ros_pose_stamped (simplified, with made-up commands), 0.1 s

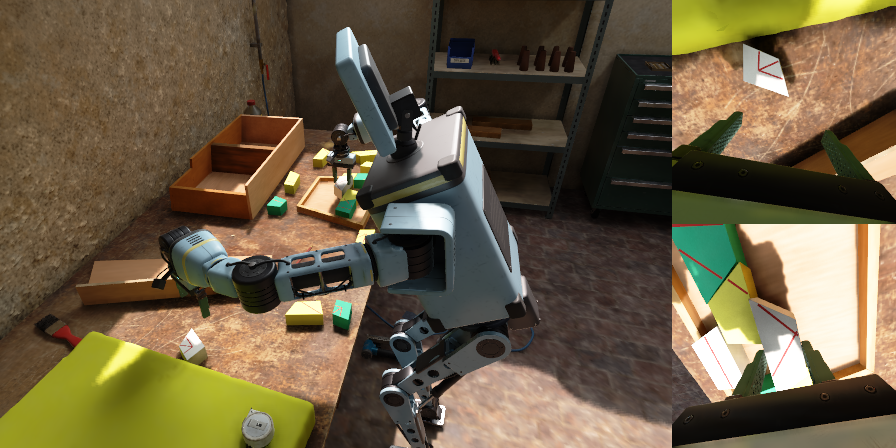R 437 -583 84, 0 0 -100, 100 -7 0, 49. L 650 261 130, 0 1 -100, 87 -50 0, 110. Base. Camera 5 1037 1007, 23 -79 -56, -97 -25 -3
right_pose: {position: {x: 0.4368, y: -0.5829, z: 0.0837}, orientation: {x: -0.732, y: -0.681, z: -0.001, w: 0.002}}
right_gripper: {position: 0.0487}
left_pose: {position: {x: 0.6503, y: 0.2611, z: 0.1300}, orientation: {x: -0.866, y: -0.499, z: -0.003, w: 0.002}}
left_gripper: {position: 0.1100}
base: {forward: 0.0000, left: 0.0000, turn_left: 0.000}

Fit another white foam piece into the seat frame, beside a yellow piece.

right_pose: {position: {x: 0.4362, y: -0.5833, z: 0.0713}, orientation: {x: -0.729, y: -0.685, z: -0.001, w: 0.002}}
right_gripper: {position: 0.0483}
left_pose: {position: {x: 0.6501, y: 0.2613, z: 0.1301}, orientation: {x: -0.866, y: -0.499, z: -0.003, w: 0.002}}
base: {forward: -0.0001, left: 0.0001, turn_left: 0.000}
